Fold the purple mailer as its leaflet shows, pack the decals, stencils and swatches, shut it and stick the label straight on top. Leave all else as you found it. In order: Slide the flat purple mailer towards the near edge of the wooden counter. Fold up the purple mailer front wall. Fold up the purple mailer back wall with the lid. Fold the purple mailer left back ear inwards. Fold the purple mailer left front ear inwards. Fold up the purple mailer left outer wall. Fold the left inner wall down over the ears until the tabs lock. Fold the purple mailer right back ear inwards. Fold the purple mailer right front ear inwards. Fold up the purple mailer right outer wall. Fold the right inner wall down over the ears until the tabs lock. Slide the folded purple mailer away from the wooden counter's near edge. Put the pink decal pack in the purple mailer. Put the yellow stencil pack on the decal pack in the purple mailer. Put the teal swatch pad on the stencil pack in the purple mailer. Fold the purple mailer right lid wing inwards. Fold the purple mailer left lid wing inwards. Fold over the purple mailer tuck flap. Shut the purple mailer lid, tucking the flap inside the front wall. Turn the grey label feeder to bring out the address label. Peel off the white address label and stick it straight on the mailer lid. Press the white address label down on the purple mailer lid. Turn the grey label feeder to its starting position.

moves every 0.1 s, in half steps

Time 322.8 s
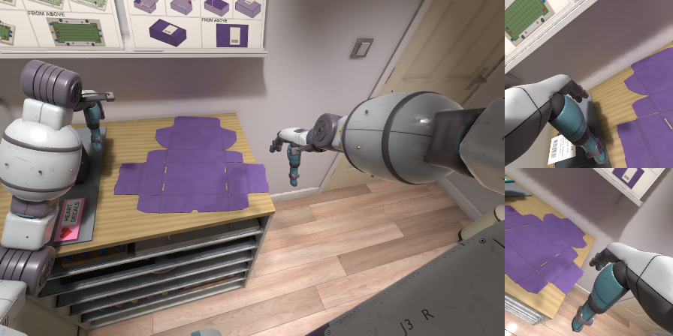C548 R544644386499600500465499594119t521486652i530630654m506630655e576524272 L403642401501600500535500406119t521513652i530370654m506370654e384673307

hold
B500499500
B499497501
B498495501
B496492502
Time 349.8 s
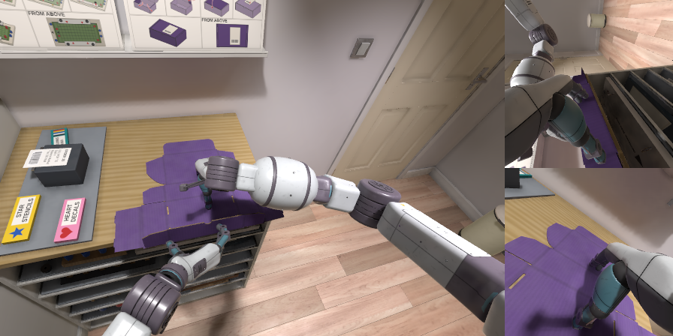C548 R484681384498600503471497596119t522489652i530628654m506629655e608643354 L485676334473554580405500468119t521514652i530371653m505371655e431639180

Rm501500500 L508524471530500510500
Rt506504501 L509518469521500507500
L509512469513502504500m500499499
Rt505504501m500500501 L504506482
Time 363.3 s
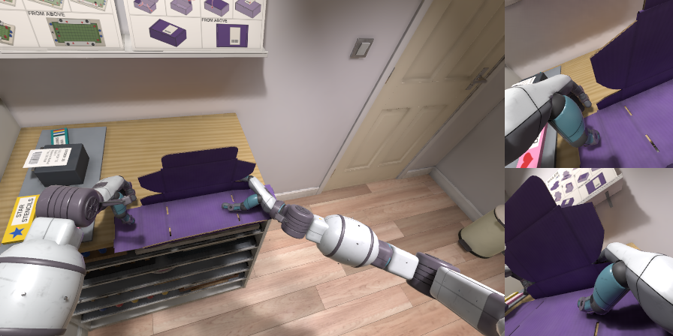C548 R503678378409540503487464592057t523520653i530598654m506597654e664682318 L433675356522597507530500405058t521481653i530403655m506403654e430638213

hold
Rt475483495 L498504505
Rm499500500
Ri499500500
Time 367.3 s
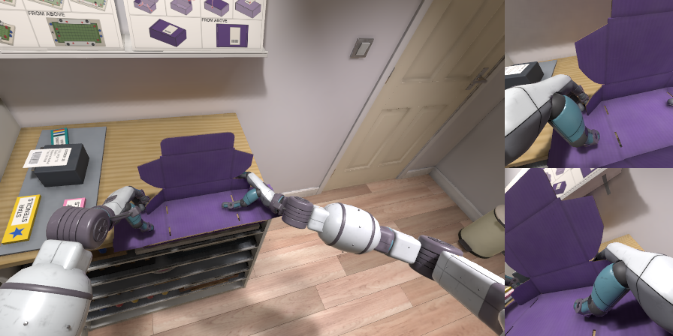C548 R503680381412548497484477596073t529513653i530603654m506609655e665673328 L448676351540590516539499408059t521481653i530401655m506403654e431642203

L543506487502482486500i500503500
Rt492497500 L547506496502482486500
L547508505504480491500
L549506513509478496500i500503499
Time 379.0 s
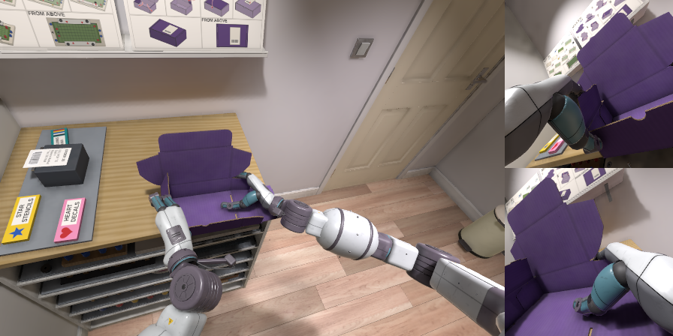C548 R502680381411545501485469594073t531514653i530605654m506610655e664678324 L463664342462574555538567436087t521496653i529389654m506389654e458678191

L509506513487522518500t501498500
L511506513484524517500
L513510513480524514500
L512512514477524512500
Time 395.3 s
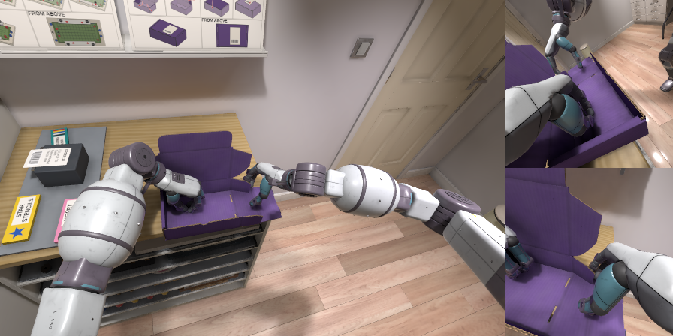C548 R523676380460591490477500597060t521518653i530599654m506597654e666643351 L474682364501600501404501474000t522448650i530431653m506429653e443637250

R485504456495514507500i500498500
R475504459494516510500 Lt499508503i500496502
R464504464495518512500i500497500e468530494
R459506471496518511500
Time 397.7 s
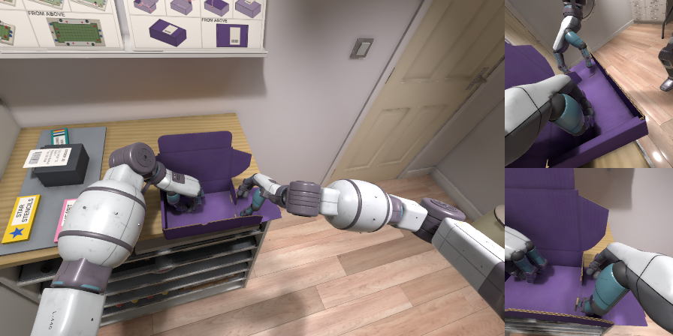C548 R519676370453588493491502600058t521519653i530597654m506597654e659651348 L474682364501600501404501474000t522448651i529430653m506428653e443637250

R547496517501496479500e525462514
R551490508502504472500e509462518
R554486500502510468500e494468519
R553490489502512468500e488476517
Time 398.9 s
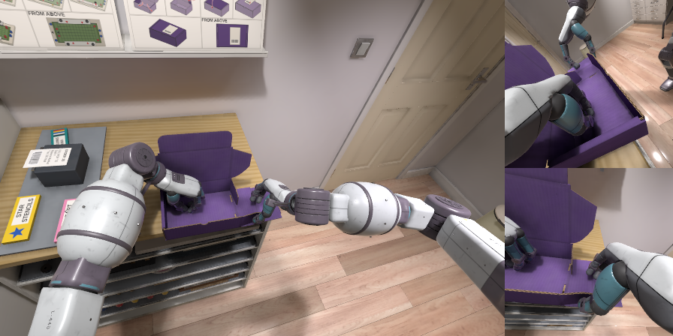C548 R528675365462592498498502600059t521518653i530597654m506597654e662648349 L474682364501600501404501474000t522448651i529430653m506428653e442636250

R476506550496508506500e488498504
R466508544496506511500t500501500e486502503
R456506533496502515500
R450506521497496517500t501502500
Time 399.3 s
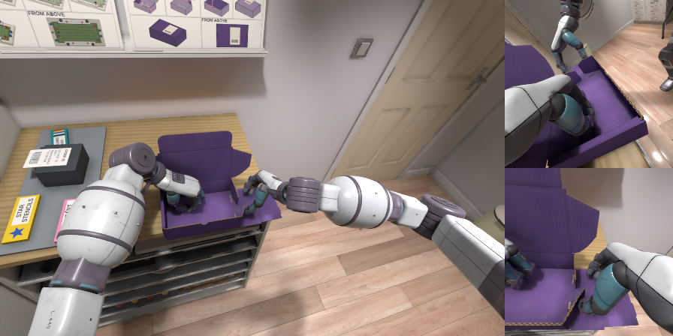C548 R521675372455589496501504600060t521517653i530597654m506597654e659649350 L474682364501600501404501474000t522448651i529430653m506428653e442636250

R447506506499494516500
R447506493500494513500
R450506480499494512500t502502500
R454506476500494509500e478514496
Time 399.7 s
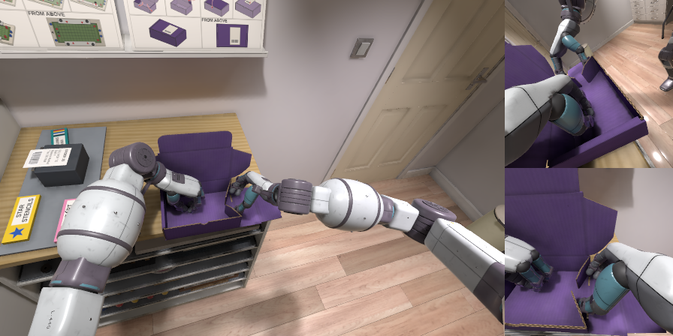C548 R509675370446584493494505600057t521520653i530597654m506597654e654653348 L474682364501600501404501474000t522448651i529430653m506428653e442636250

R462506472501496506500e477512498
R472504471e479512497
R484506481t501498500
R493504499
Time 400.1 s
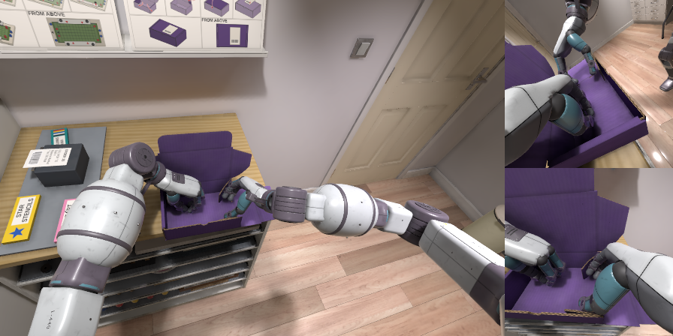C548 R505675365444583493493504600056t522521653i530597654m506597654e650656348 L474682364501600501404501474000t522448651i529430653m506428653e442636250

R505506515t501497500
R514504529t501497500
R521504534499502498500
R524504530500504496500t499498500
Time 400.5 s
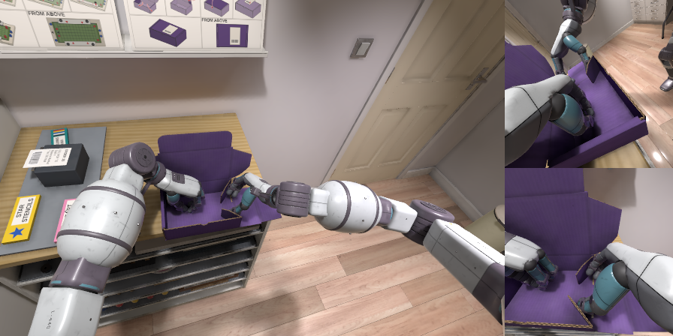C548 R509676370445583493494504600058t523519653i530597654m506597654e653654348 L474682364501600501404501474000t522448651i529430653m506428653e442636250

R525504523501504493500e517484507
R525502519500504491500t499500500i500501500e515482508
R528502515499506489500e513484504
R529502513499506489500e513488503
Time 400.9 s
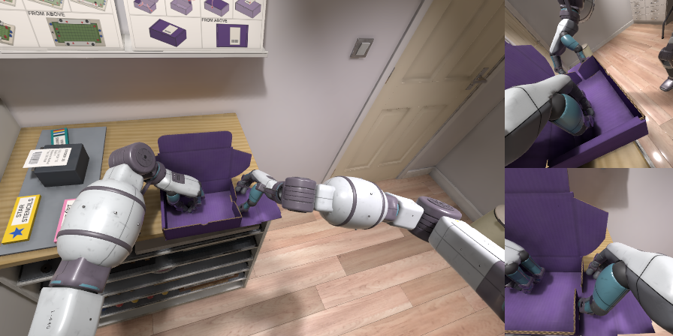C548 R516675373450586495498504600059t522518653i530597654m506597654e657651349 L474682364501600501404501474000t522448651i529430653m506428653e442636250

R530504507499504489500e515488504
R527506504499504489500
R515504504
hold
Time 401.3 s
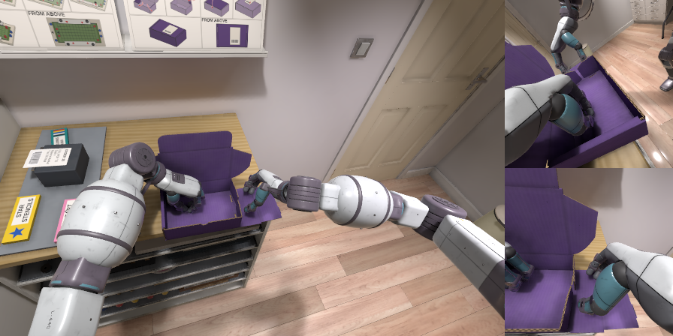C548 R522675373454589496501504600059t522518653i530597654m506597654e660649349 L474682364501600501404501474000t522448651i529430653m506428653e442636250

hold
R496504504
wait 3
R495506503
hold
hold
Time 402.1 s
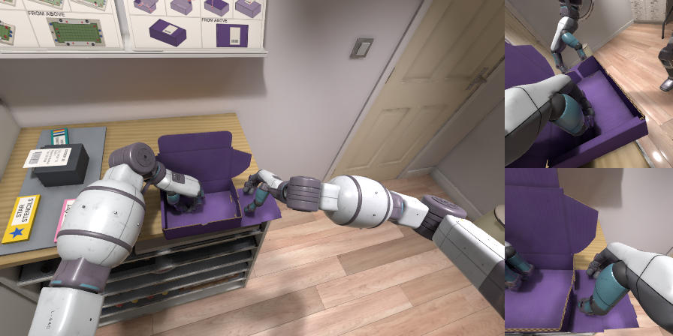C548 R521676373454589496501504600059t522518653i530597654m506597654e659649349 L474682364501600501404501474000t522448651i529430653m506428653e442636250

hold
R519498479520504508500t500496500i500504500m500504500
R537494453538508514500t500493500i500507500m500507500
R533502436543514519500t500490500i500509500m500510500e538544459
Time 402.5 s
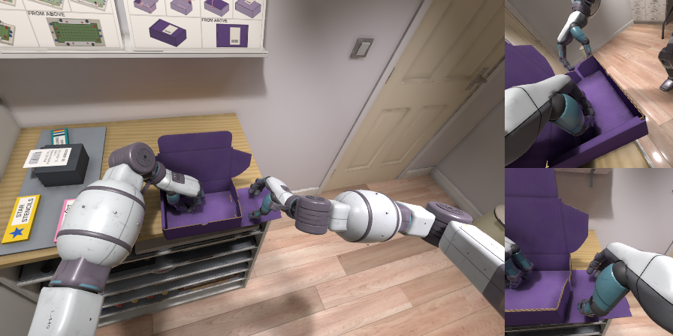C548 R527674367449585514505487599069t521514653i530603654m506603654e665652346 L474682364501600501404501474000t522448651i529430653m506428653e442636250

R517516436542520521500t500490500i500509500m500510500e509560455
R503528434538524523500m500506500e486576449
R496536433537526524500e467586443
R493536432537528524500e455586437
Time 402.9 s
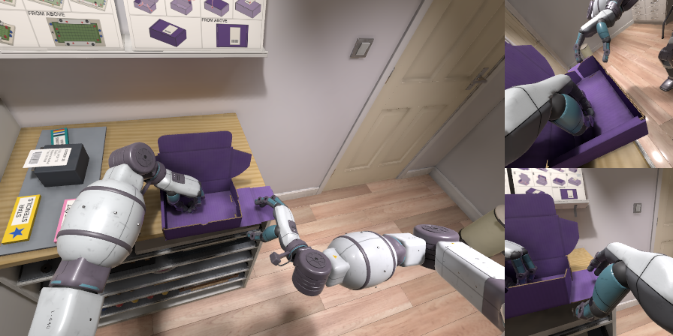C548 R528678356441569543524465590084t521506653i530610654m506610654e664667335 L474682364501600501404501474000t522448651i529430653m506428653e442636250

R493538432538528526500e449584434
R492538435538526526500e449584425
R490544440535526525500e456590403
R489558461533522526500e470586390
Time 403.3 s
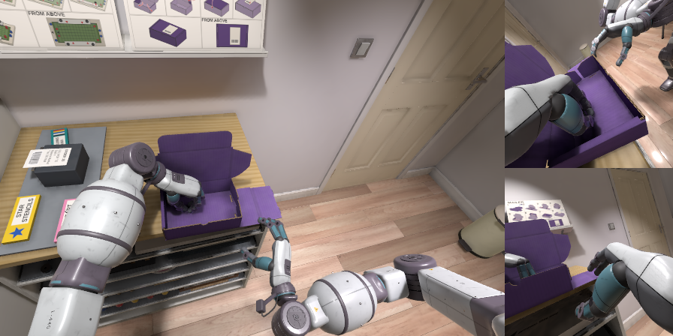C548 R527685342442539572552449569085t521505653i530610654m506610654e654685319 L474682364501600501404501474000t522448651i529430653m506428653e442636250

R491572482528516524500e483574390
R487584497518510518500e487554411
R483582511509504509500
R479552539504502503500
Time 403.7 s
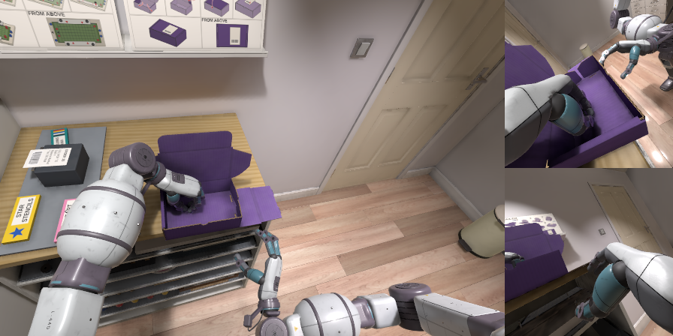C548 R525700343444523580562447558085t521505653i530610654m506610654e650697301 L474682364501600501404501474000t522448651i529430653m506428653e442636250

R479518562
R489482550
R500460522496498497500e512486523
R503448505491496496500e516486523
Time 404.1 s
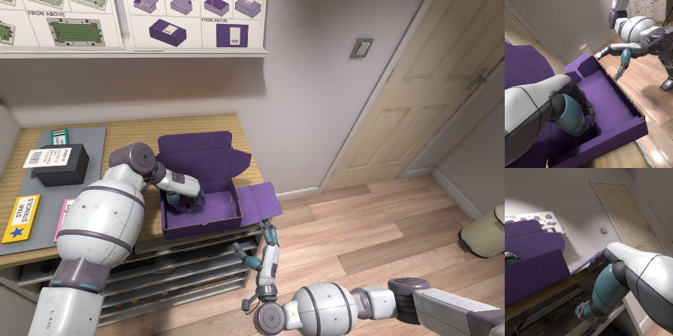C548 R524695351444524579561448559084t521505653i530609655m506610654e649695305 L473682364501600501404501474000t522448651i529430653m506428653e442636250

R500446504487494491500i500501500e515486521
R500452504487494482500i500502500e516484523
R502458508488494472500e514480529
R504464507490494467500i501503500e513480530
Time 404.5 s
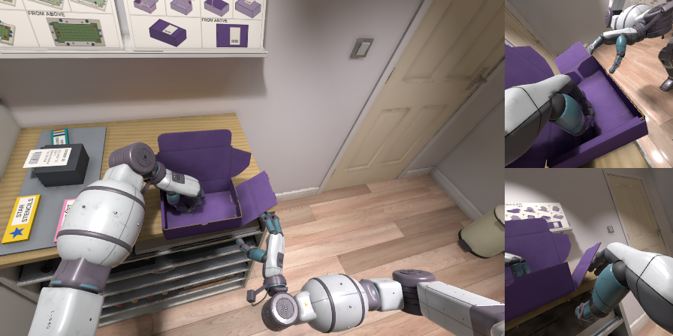C548 R525686351445538574552447566085t521505653i529610655m506610654e652691310 L473682364501600501404501474000t522448651i529430653m506428653e442636250

R504466507491494464500e508480530
R499466507493496463500e495482530
R494464505493498463500e479484530
R491466504493500463500
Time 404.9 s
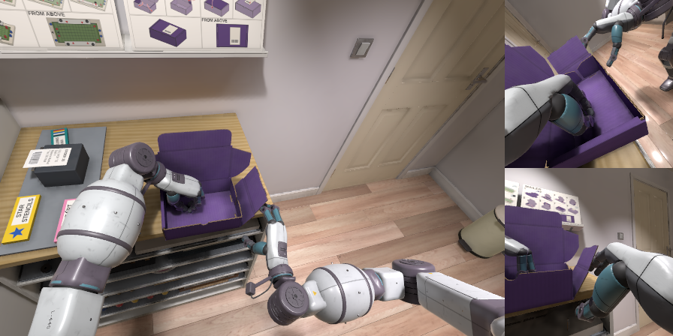C548 R526678351455556570535439571086t521505653i530611655m506610654e652687316 L474682364501600501404501474000t522448651i529430653m506428653e442636250

R488466504495500462500e465500511
R486466503495500462500e456512493
R483468502494502465500i501500500e447518484
R477470503494504465500e433520482
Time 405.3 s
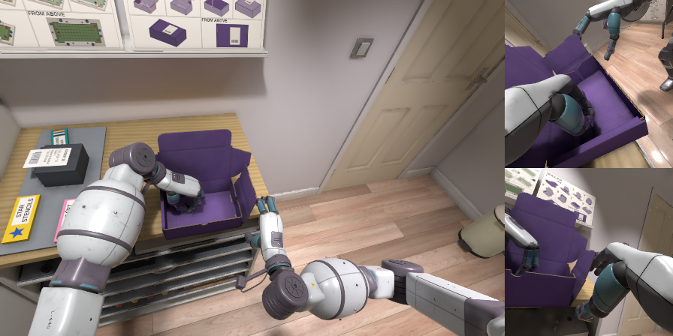C548 R524670351475570567516435574086t521505653i530612655m506610654e642689316 L474682364501600501404501474000t522448651i529430653m506428653e442636250

R471470501496506464500e420518479
R468472498495506462500e413516479
R466474499496506464500e414512476
R462486499501510475500i500499499e419516467
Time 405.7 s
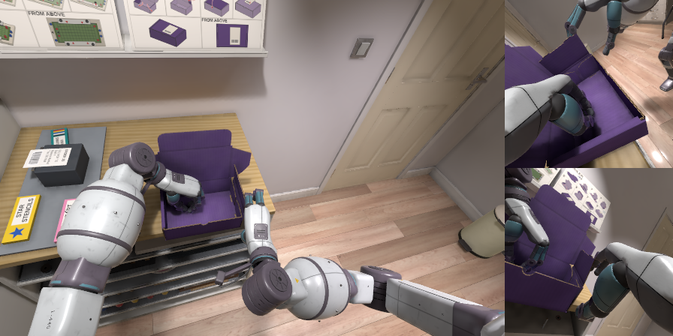C548 R520664350494576565504435576086t521505653i531611655m506610654e624692311 L473682364501600501404501474000t522448651i529430653m506428653e442636250

R461498502506514486500e428518455
R469506513e454518458
R479504530i499500500e485506483
R487506538i499500501
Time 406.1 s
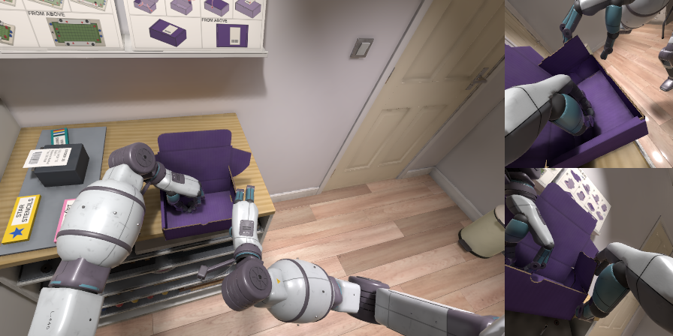C548 R515663353504574567504433574085t521505653i530610654m506610654e613695304 L473682364501600501404501474000t522448651i529430653m506427654e442636250

R487504538501496497500
R485506523499488489500
R481506512497480481500
R481506507497476477500i501500500
